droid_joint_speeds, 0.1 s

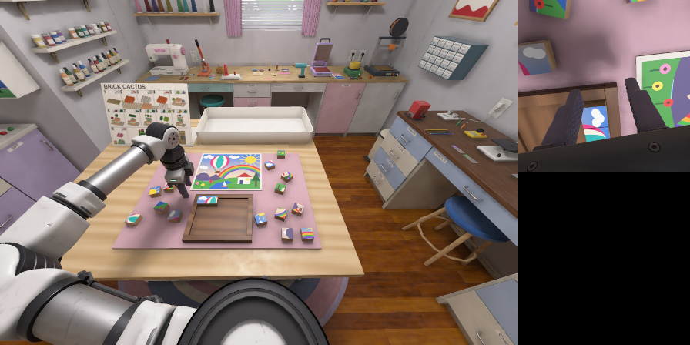R joints -79 94 88 104 86 91 62, 683 225 75, 0 0 -100, 100 5 0, 46. Torso joints 641. Base. Camera 251 -5 575, 70 -5 -71, -7 -100 0

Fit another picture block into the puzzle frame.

[0.07, -0.02, 0.06, -0.83, 0.02, 0.00, 0.42, 0.58, 0.000, 0.000, 0.000, 0.00]
